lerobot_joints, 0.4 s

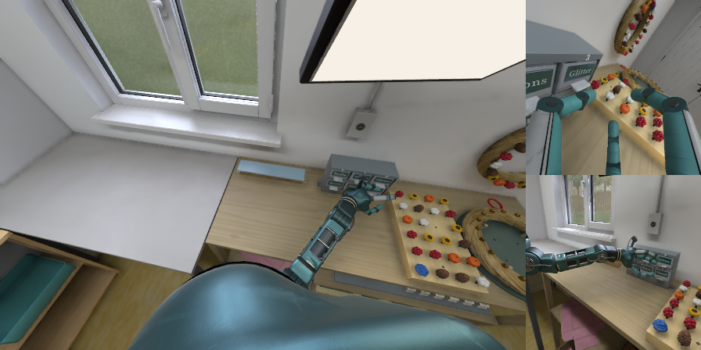R joints 62 15 85 12 -18 86, 296 -578 138, -15 -97 -18, -99 16 -1, 60, tips 0 -38 153, 33 19 152, -33 19 153. Torso joints 652. Base. Camera 101 -26 741, 59 -21 -78, -33 -94 0
{"j1.pos": 62.1, "j2.pos": 15.3, "j3.pos": 85.1, "j4.pos": 11.9, "j5.pos": -18.3, "j6.pos": 85.6, "grip.pos": 41, "thumb_x.pos": 0.0, "thumb_y.pos": -38.1, "thumb_z.pos": 152.5, "index_x.pos": 33.3, "index_y.pos": 19.2, "index_z.pos": 152.5, "middle_x.pos": -33.3, "middle_y.pos": 19.2, "middle_z.pos": 152.9, "t1.pos": 652.0, "forward.pos": 0.0, "left.pos": 0.0, "turn_left.pos": 0.0}

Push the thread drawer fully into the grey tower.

{"j1.pos": 63.2, "j2.pos": 12.6, "j3.pos": 80.7, "j4.pos": 20.5, "j5.pos": -13.1, "j6.pos": 41.9, "grip.pos": 41, "thumb_x.pos": 0.0, "thumb_y.pos": -38.7, "thumb_z.pos": 151.9, "index_x.pos": 33.7, "index_y.pos": 19.6, "index_z.pos": 152.2, "middle_x.pos": -33.2, "middle_y.pos": 19.7, "middle_z.pos": 152.9, "t1.pos": 652.0, "forward.pos": 0.2, "left.pos": 0.0, "turn_left.pos": 0.0}
